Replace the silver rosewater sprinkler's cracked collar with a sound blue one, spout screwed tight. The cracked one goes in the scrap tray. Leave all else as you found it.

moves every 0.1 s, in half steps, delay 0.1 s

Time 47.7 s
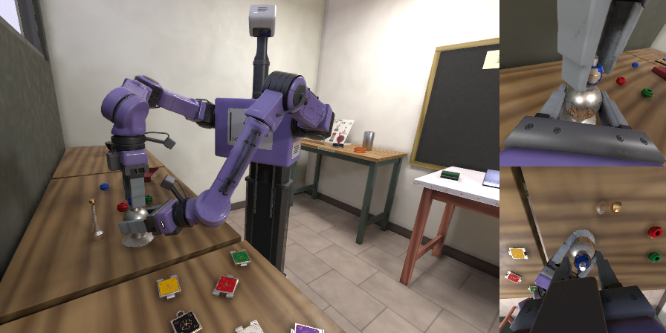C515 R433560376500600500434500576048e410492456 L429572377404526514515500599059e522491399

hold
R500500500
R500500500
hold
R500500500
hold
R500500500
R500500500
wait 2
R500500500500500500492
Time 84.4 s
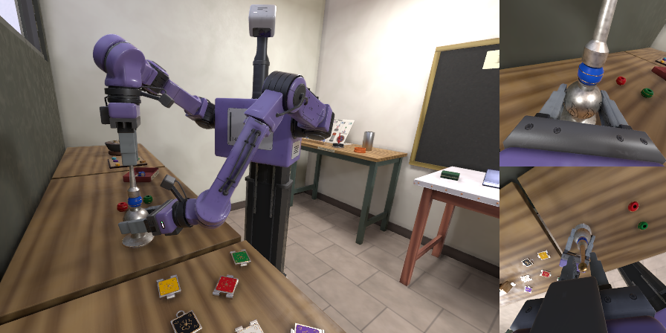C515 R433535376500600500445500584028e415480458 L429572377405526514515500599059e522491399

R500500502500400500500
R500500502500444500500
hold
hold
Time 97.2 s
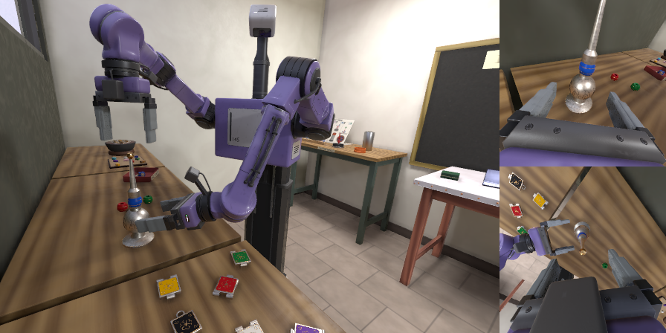C515 R434519376500600500400500507094e422472459 L446565374404526514514500599094e532481398

R500470500 L532488495e521486499
L515494497e508494500
hold
hold
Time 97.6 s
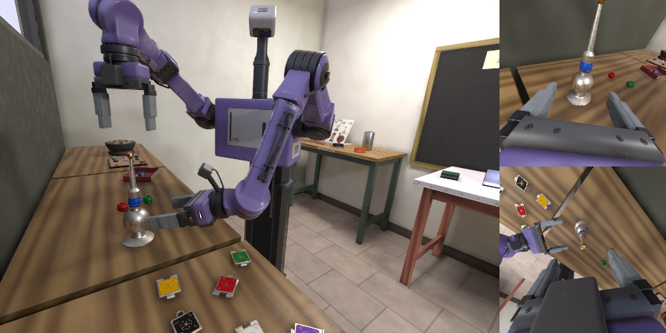C515 R434515376500600500400500507094e424471459 L450564373404526514514500599094e534478398

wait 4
R498502500 L500502500
hold
hold
hold
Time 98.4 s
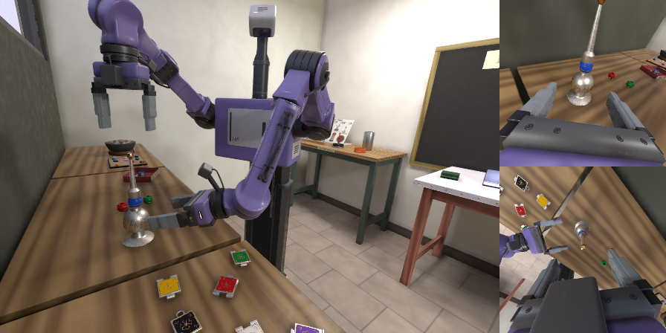C515 R433515376500600500400500507094e423471459 L451564373405526514515500599094e534479398

hold
hold
hold
hold
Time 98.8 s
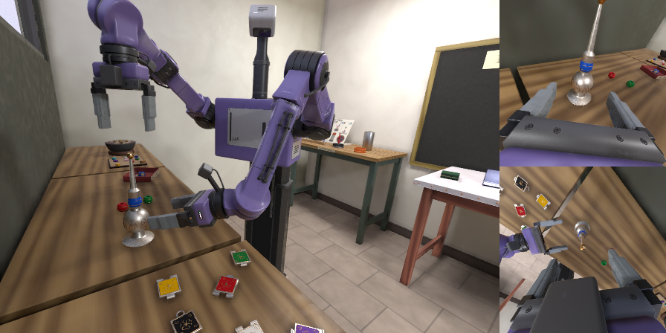C515 R433515376500600500400500507094e423471459 L451564373405526514515500599094e534479398

hold
hold
hold
hold
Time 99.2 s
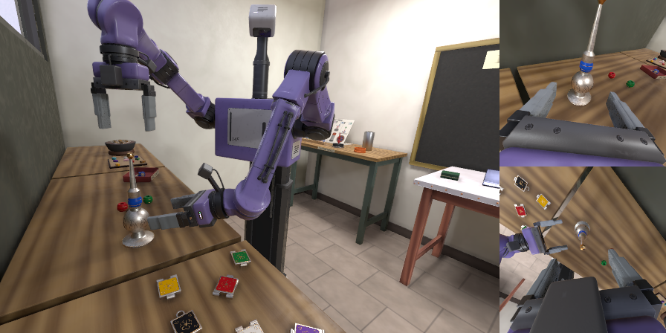C515 R433515376500600500400500507094e423471459 L451564373405526514515500599094e534479398

done
